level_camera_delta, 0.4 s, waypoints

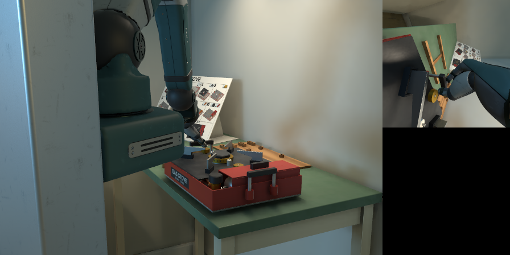R 29 291 1227, 57 77 29, -43 -3 90, 1, tips 16 36 124, 16 59 125, 7 45 62. Base. Camera 383, 0 19 98, 100 1 0

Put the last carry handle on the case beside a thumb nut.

R501502500500500500512t500491500i499507500m500499504 B500500500
